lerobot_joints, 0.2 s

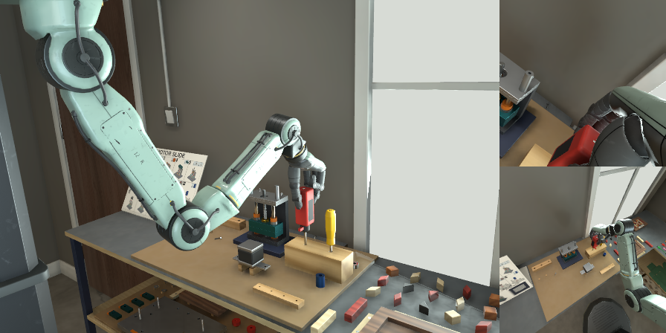R joints 9 20 107 10 -91 -13, 666 -37 224, 0 0 -100, 99 13 0, 36, tips 20 27 149, 30 82 150, 8 82 150, -13 51 68. Torso joints 734. Base. Camera -233 -786 641, 66 71 -26, 72 -69 -6
{"j1.pos": 8.8, "j2.pos": 20.1, "j3.pos": 106.7, "j4.pos": 9.6, "j5.pos": -90.6, "j6.pos": -12.7, "grip.pos": 31, "thumb_x.pos": 20.0, "thumb_y.pos": 26.9, "thumb_z.pos": 148.5, "index_x.pos": 30.4, "index_y.pos": 81.9, "index_z.pos": 150.1, "middle_x.pos": 7.9, "middle_y.pos": 81.9, "middle_z.pos": 150.0, "ring_x.pos": -13.3, "ring_y.pos": 50.5, "ring_z.pos": 68.1, "t1.pos": 734.1, "forward.pos": 0.0, "left.pos": 0.0, "turn_left.pos": 0.0}

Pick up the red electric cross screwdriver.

{"j1.pos": 8.8, "j2.pos": 21.5, "j3.pos": 108.1, "j4.pos": 9.6, "j5.pos": -93.5, "j6.pos": -12.3, "grip.pos": 18, "thumb_x.pos": 22.8, "thumb_y.pos": 57.5, "thumb_z.pos": 139.5, "index_x.pos": 28.6, "index_y.pos": 65.5, "index_z.pos": 145.8, "middle_x.pos": 7.2, "middle_y.pos": 66.5, "middle_z.pos": 144.6, "ring_x.pos": -14.3, "ring_y.pos": 52.3, "ring_z.pos": 67.4, "t1.pos": 734.2, "forward.pos": 0.0, "left.pos": 0.0, "turn_left.pos": 0.0}
